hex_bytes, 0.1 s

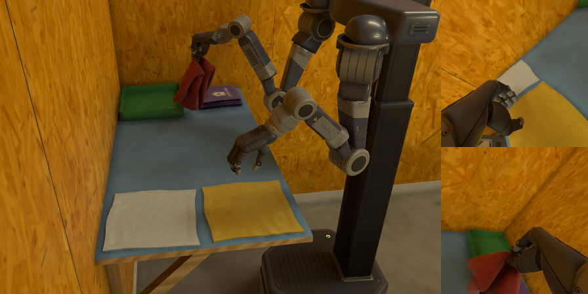R -98 486 1528, -34 91 24, -74 -42 53, 0, tips 15 38 125, 22 51 126, 5 50 126, -13 47 122, -28 49 109. L 68 620 962, -9 100 0, 99 9 6, 35, tips 15 -22 124, 21 -72 126, 4 -72 126, -13 -72 121, -28 -74 109. Base. Camera 1564, 0 50 87, 100 1 0

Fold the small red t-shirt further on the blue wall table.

7F57FC804800800800FFF800800800800800800800800800800800800800800800800800800800800800A1B800800800800800800800800800800800800800800800800800800
